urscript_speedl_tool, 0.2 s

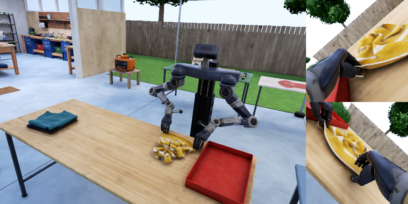R 151 801 1372, -8 93 -36, -20 -37 -91, 37, tips 15 21 124, 21 73 126, 4 73 125, -12 73 122, -27 76 109. L 334 798 1169, -35 87 -33, 63 48 61, 0, tips 15 -39 125, 22 -50 126, 3 -48 125, -13 -47 122, -28 -49 109. Base. Camera 1627, 2 37 93, 100 -4 0

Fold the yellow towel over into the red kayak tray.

speedl(in_tool([0.002, 0.034, 0.025, 0.00, 0.00, 0.00]), a=5) # right
rq_move(155) # right
set_thumb([0.000, 0.000, 0.000]) # right
set_index([0.000, 0.000, 0.000]) # right
set_middle([0.000, 0.000, 0.000]) # right
set_ring([0.000, 0.000, 0.000]) # right
set_little([0.000, 0.000, 0.000]) # right
speedl(in_tool([0.000, 0.000, 0.000, 0.00, 0.00, 0.00]), a=5) # left
rq_move(255) # left
set_thumb([0.000, 0.000, 0.000]) # left
set_index([0.000, 0.000, 0.000]) # left
set_middle([0.000, 0.000, 0.000]) # left
set_ring([0.000, 0.000, 0.000]) # left
set_little([0.000, 0.000, 0.000]) # left
set_base([0.000, 0.000, 0.00])
